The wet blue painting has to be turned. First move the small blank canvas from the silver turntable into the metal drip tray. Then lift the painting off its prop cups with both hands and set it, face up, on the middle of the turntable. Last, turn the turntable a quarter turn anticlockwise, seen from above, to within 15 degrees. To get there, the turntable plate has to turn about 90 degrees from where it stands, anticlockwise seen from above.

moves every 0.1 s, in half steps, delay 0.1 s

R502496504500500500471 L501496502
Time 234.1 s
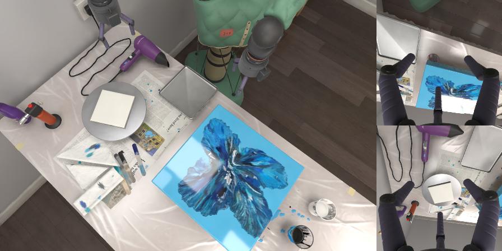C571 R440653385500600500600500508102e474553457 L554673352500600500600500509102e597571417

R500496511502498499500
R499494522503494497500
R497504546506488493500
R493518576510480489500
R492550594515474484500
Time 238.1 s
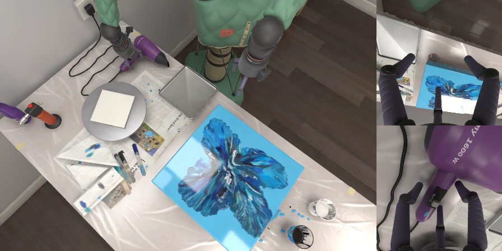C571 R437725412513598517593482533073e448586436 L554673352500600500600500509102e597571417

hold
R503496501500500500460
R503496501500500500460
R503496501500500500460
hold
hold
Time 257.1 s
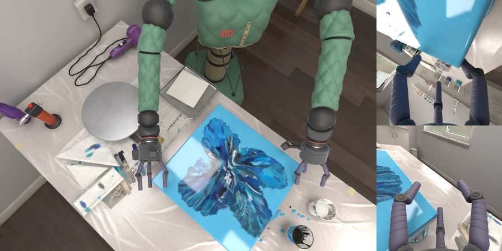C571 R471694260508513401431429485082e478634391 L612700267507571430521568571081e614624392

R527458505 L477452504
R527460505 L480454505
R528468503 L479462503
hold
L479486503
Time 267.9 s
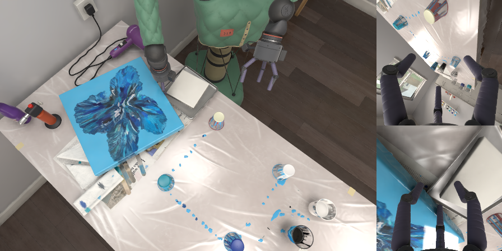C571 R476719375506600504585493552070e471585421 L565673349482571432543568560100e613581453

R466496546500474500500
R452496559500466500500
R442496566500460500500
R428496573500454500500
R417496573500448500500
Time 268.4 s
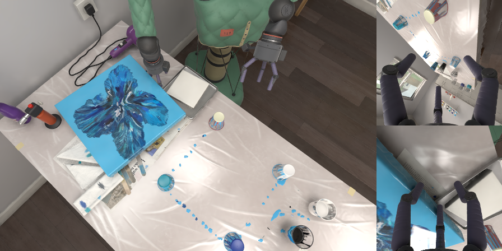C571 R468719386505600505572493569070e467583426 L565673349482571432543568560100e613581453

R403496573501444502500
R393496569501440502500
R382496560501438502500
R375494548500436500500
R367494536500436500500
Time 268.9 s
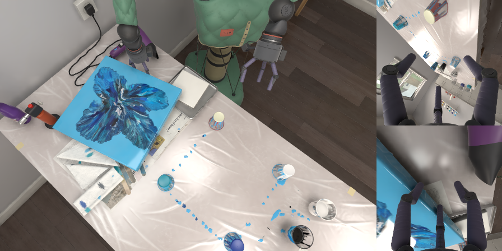C571 R447719399503600506540493592070e459581434 L565673349482571432543568560100e613581453

R364494525501434502500
R364496511501436502500
R369496498501436502500
R375496486501440502500
R384496478501442502500
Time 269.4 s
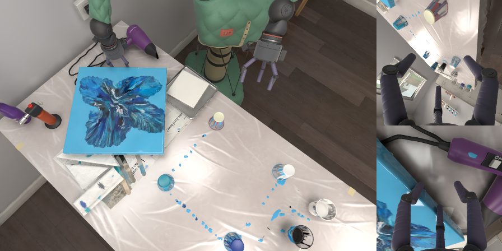C571 R420719403500600507496493600070e449584438 L565673349482571432543568560100e613581453

R396496470501446502500
R408496467501452502500
R422496463498458501500
R435496464498464501500
R452496467498470501500
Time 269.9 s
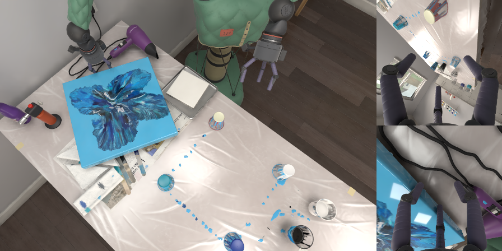C571 R400719397498600507462493592070e443592435 L565673349482571432543568560100e613581453

R468496473499478503500
R485496481
R496496486
R499498498500498500500
R497496508
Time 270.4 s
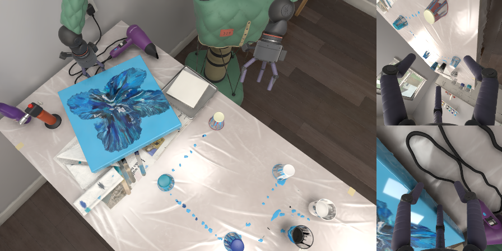C571 R394718392496600506450493587070e441596433 L565673349482571432543568560100e613581453

R492494517
R488486523
R489466525
R490450522
R494452516
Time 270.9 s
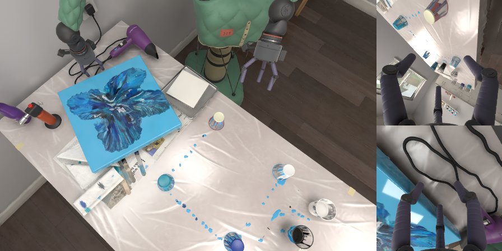C571 R392716395496600506450493586070e440595434 L565673349482571432543568560100e613581453

hold
hold
hold
hold
hold
R507488506500506500503 L487494506501498502500
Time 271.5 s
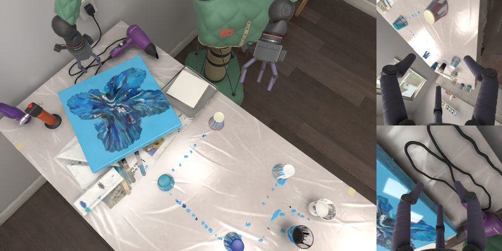C571 R391712397496600506450493586070e441591437 L565673349482571432543568560100e613581453

R512480512500514500500 L466490511506498504500
R522470523503530501500 L429484519513494509500
R530466532503546503500 L397482525522490514500
R537466538505560502500 L370486533526486519500
R541470541505568502500 L356490535529486520500
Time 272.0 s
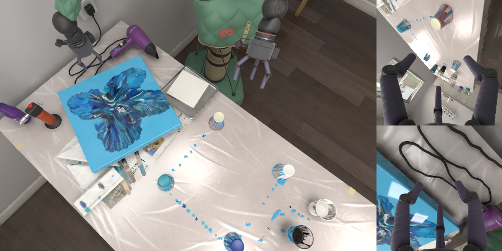C571 R394708399497600508462492592073e443587438 L556671351481574435538566565100e610578450

R542476545507570501500 L348496538531484521500
R542480545507572501500 L347502536532484523500e411484444
R542484545507572501500 L348510538532484523500e405496446
R544488544507574501500 L350518537532486523500
R544490544505572502500 L350528537530486523500
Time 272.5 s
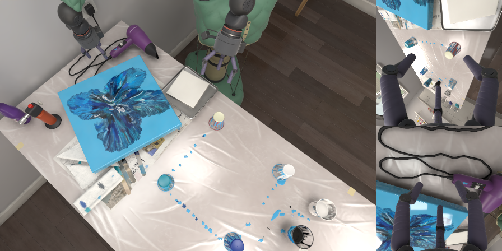C571 R402704408500599513510487599073e447581442 L525671358477584450521554581100e593574440

R542492545506572504500 L354536536530486522500
R542494545505572502500 L358550536530486522500
R544496544507572501500 L364560533529486520500
R544498544507572501500 L374578531526488519500
R544502544507572501500 L384588526524490518500
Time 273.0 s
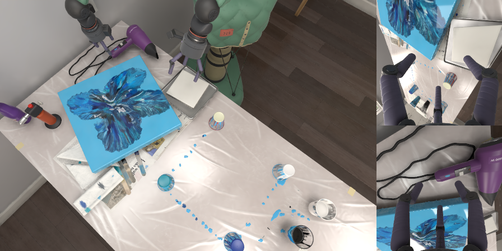C571 R410703416506599515558484580073e449577446 L495680365469589466505537593100e574581432

R544504544507574501500 L403598524518492516500
R545508545507572501500 L421598519515492513500
R544514544505568502500 L441592516509494509500
R541518541505560502500 L458584510505496506500
R533516533503544503500 L474564505
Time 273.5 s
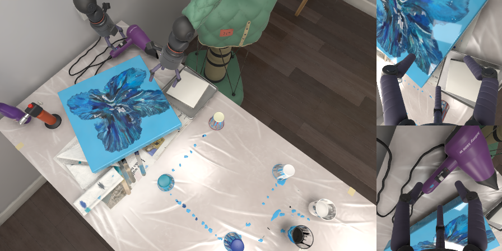C571 R419705425513598515589482541073e451574450 L475699370463590477496523597100e558597426

R524514524503528501500 L486544504
R515506513 L496524502
R508502507
R504498505500502500500
hold
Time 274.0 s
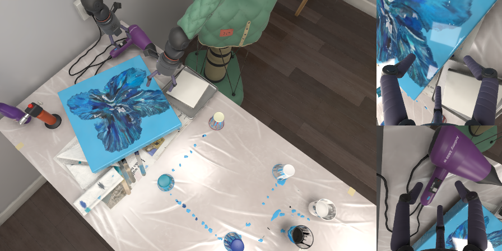C571 R424708429515598514596483521073e451574452 L471709370461589477495523597100e554604425

hold
L501496502
R501502502 L501500502
R501514502 L498508501
R501532502 L495522498
R502554499499498498500 L491536495
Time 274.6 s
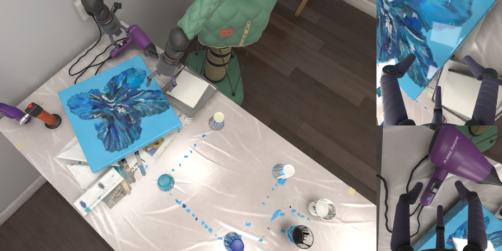C571 R424709430515598514596483520073e451575451 L471710370461589477495523597100e554605425

R502568499 L486540493501502502500
R502570499 L482534490
R501558502 L481522491
R503540503 L482508490
R502522504501500502460 L483502492
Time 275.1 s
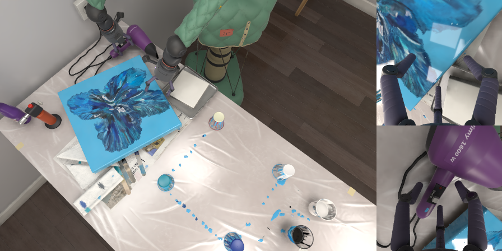C571 R424722429516598514596481521073e445584448 L468717368461589478495522597100e551612423

R501508502501500502460 L482496490
R501500502500500500460 L480496489498500501500
L482496489
R503496501500500500464 L485496491
L489496496
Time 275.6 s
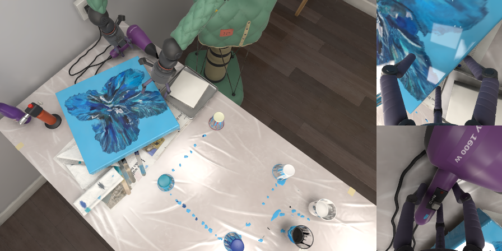C571 R424725429516598514596482521055e444587447 L464718366461589477495522597100e548615422

L496496500
L503494503
L515488509
R503490501 L527476516
R508486499498504501500 L542456525
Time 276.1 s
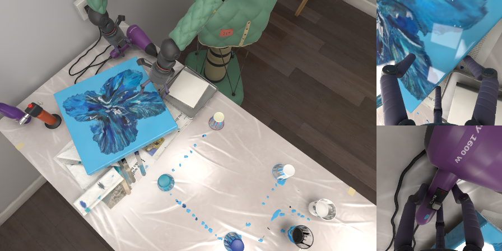C571 R424725429516598515596481521054e444587447 L463718366460589477495523597100e548615422

R516482493500510500500 L558434535
R530482484500518500500 L572414542
R541486475501526497500 L587404551
R542492472501526497500 L593400554
R535500475501522497500 L596400557
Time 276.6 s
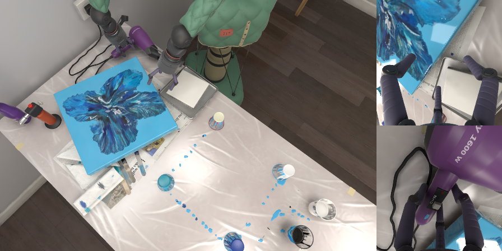C571 R427723427515598513598483513054e446585447 L474705372460589477495523597100e557599426

R522504486501514497500 L585412551
R513506494 L567430542
R506504499 L546454528
R503500501
L512490508
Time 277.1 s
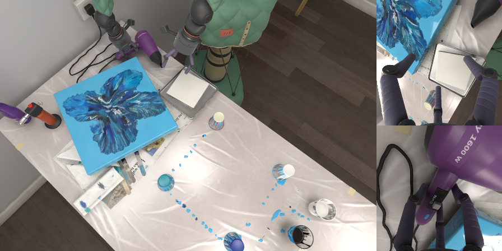C571 R432725423518598511598482503054e446586445 L490689381460589477495523597100e572582435

hold
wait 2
L501496502
R501498502501500502513
hold
hold
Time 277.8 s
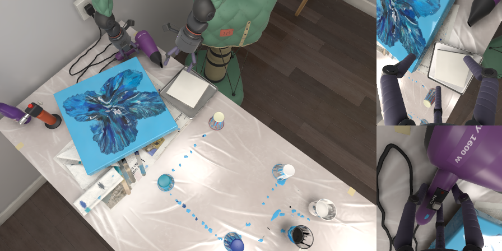C571 R432725423518598511598481503054e446586445 L491688382460589477495523597100e573581435

hold
hold
hold
hold
R503486501
R503472503498500501487
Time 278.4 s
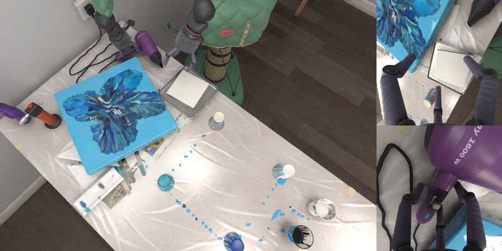C571 R432725423518598512598482503067e446586444 L491688382460589477495523597100e573581435

R503446501
R507422501500496500533
R514398498500484500500
R527384497500470500500
R541376494500452500500
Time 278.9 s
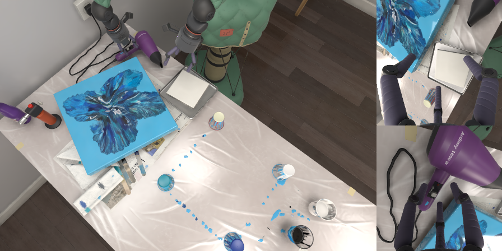C571 R433715423517598512598482506054e451578447 L491688382460589477495523597100e573581435

R551374492499438498500
R557380490501430497500
R557394490501432497500
R545420493502446499500
R532448494500462500500
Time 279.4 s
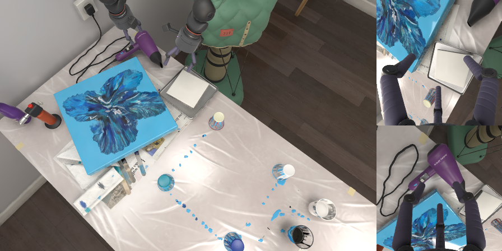C571 R442691421511598517588482544064e466561455 L491688382460589477495523597100e573581435

R519472498
hold
hold
hold
hold
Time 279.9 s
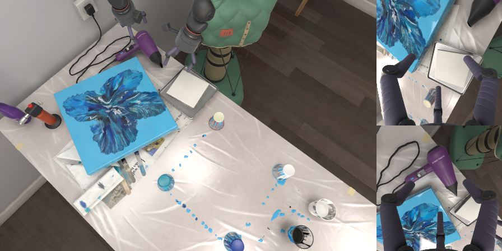C571 R446684420508598519580482558100e470558458 L491688382460589477495523597100e573581435

hold
hold
hold
hold
hold
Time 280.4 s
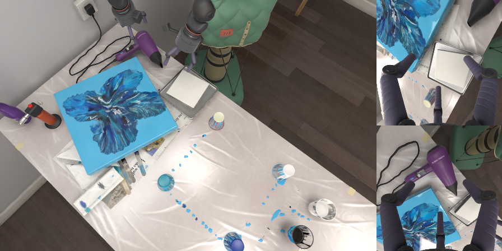C571 R446684420508598519580482558100e470558458 L491688382460589477495523597100e573581435

done
